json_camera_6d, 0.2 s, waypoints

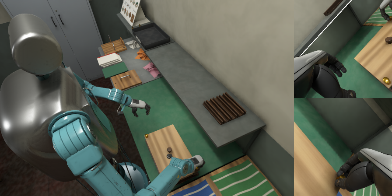R 263 375 935, 20 66 72, 86 -48 20, 8, tips 15 38 125, 21 59 125, 4 62 126. L -31 100 1062, 16 66 73, -96 27 -4, 48, tips 15 -15 124, 22 -78 125, 4 -78 126. Base. Camera 1064, -12 -67 -73
{"right": {"position": [0.263, 0.375, 0.935], "rotation": [-0.478, -0.579, 0.661, 0.856, -0.476, 0.202], "gripper": 0.008, "thumb": [0.015, 0.038, 0.125], "index": [0.021, 0.059, 0.125], "middle": [0.004, 0.062, 0.126]}, "left": {"position": [-0.031, 0.100, 1.062], "rotation": [0.223, 0.699, -0.680, -0.962, 0.272, -0.035], "gripper": 0.048, "thumb": [0.015, -0.015, 0.124], "index": [0.022, -0.078, 0.125], "middle": [0.004, -0.078, 0.126]}, "base": [0.000, 0.000, 0.000]}

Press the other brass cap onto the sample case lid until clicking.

{"right": {"position": [0.263, 0.378, 0.936], "rotation": [-0.478, -0.579, 0.661, 0.857, -0.471, 0.208], "gripper": 0.000, "thumb": [0.014, 0.056, 0.118], "index": [0.021, 0.053, 0.123], "middle": [0.005, 0.050, 0.121]}, "left": {"position": [-0.028, 0.100, 1.062], "rotation": [0.224, 0.698, -0.680, -0.963, 0.265, -0.045], "gripper": 0.048, "thumb": [0.015, -0.015, 0.124], "index": [0.022, -0.078, 0.125], "middle": [0.004, -0.078, 0.126]}, "base": [0.000, 0.000, 0.000]}
